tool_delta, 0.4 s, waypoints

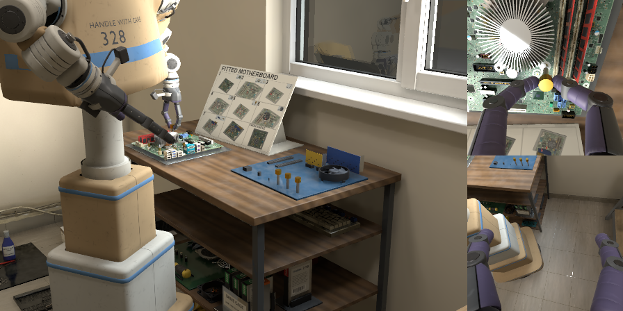R -171 281 1078, 48 65 59, 71 12 -70, 126, tips 0 -74 146, 0 74 147. L -233 570 2191, 0 100 0, -68 0 73, 15, tips 0 17 146, 0 -15 146. Base. Camera 651, 0 30 95, 100 1 0

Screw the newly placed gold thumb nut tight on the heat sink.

R500500500500500500500 L500500501500500404507t500503500i500496500 B500500500
